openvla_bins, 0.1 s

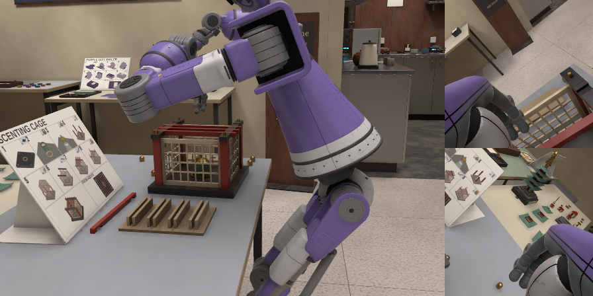R -133 -262 1650, 2 97 25, -96 8 -25, 24, tips 15 27 124, 23 66 125, 7 66 125, -10 40 66. L -76 -127 1431, 1 97 25, -22 24 -95, 24, tips 15 -27 124, 24 -66 126, 6 -67 125, -10 -40 66. Base. Camera 481, -2 -97 -25

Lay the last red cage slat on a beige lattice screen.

128 128 128 128 128 128 64 128 128 128 128 128 128 128 128 128 128 128 128 121 125 119 128 115 124 65 128 128 128 128 128 128 128 128 128 128 128 128 128 128 128
